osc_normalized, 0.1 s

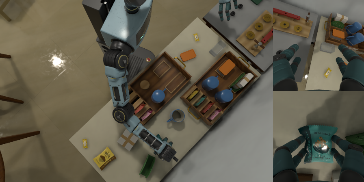R 487 -544 818, 0 0 -100, -28 -96 0, 60, tips 19 -38 131, 19 38 131, -19 38 131, -19 -39 131. L 519 330 1004, 64 -31 -71, -21 -95 23, 94, tips 19 55 131, 19 -55 131, -19 -55 131, -19 55 131. Base. Camera 282 -448 2021, -7 13 -99, 91 40 -1

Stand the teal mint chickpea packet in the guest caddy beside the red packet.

[0.014, 0.065, 0.101, -0.013, -0.090, 0.016, -0.03, 0.000, 0.000, 0.000, 0.000, 0.000, 0.000, 0.000, 0.000, 0.000, 0.000, 0.000, 0.000, 0.000, 0.000, 0.000, 0.000, 0.000, 0.000, -0.69, 0.000, 0.000, 0.000, 0.000, 0.000, 0.000, 0.000, 0.000, 0.000, 0.000, 0.000, 0.000, 0.000, 0.000, 0.000]
